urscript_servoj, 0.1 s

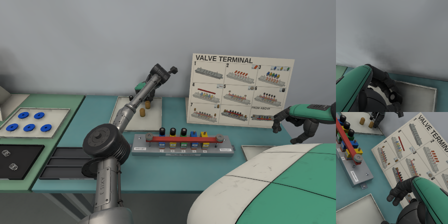R joints 97 80 -45 129 99 -84 21, 436 -225 159, 0 0 -100, 86 50 0, 37, tips 15 21 124, 23 73 125, 6 72 125, -10 40 66, -21 39 60. L joints 102 22 -72 52 42 -88 70, 755 235 26, 0 0 -100, -71 -70 0, 13, tips 14 -34 123, 24 -63 125, 5 -62 124, -10 -40 62, -21 -40 56. Torso joints 130. Base. Camera 121 160 535, 73 -3 -68, -1 -100 4
servoj([1.6864, 1.3978, -0.7850, 2.2524, 1.7215, -1.4580, 0.3672]) # right
rq_move(158) # right
set_thumb([0.015, 0.021, 0.124]) # right
set_index([0.023, 0.073, 0.125]) # right
set_middle([0.006, 0.072, 0.125]) # right
set_ring([-0.010, 0.040, 0.066]) # right
set_little([-0.021, 0.039, 0.060]) # right
servoj([1.7840, 0.3753, -1.2649, 0.9050, 0.7280, -1.5413, 1.2293]) # left
rq_move(220) # left
set_thumb([0.014, -0.034, 0.123]) # left
set_index([0.024, -0.063, 0.125]) # left
set_middle([0.005, -0.062, 0.124]) # left
set_ring([-0.010, -0.040, 0.062]) # left
set_little([-0.021, -0.040, 0.056]) # left
set_torso([0.130])
set_base([0.000, 0.000, 0.0000])

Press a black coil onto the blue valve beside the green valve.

servoj([1.6863, 1.3995, -0.7846, 2.2533, 1.7227, -1.4572, 0.3669]) # right
set_middle([0.006, 0.073, 0.125]) # right
set_ring([-0.010, 0.040, 0.065]) # right
servoj([1.8070, 0.3720, -1.2543, 0.9029, 0.7323, -1.5624, 1.2107]) # left
rq_move(255) # left
set_thumb([0.017, -0.055, 0.115]) # left
set_index([0.022, -0.050, 0.121]) # left
set_middle([0.005, -0.052, 0.120]) # left
set_ring([-0.010, -0.040, 0.059]) # left
set_little([-0.020, -0.040, 0.054]) # left
set_base([0.000, 0.000, 0.0002])
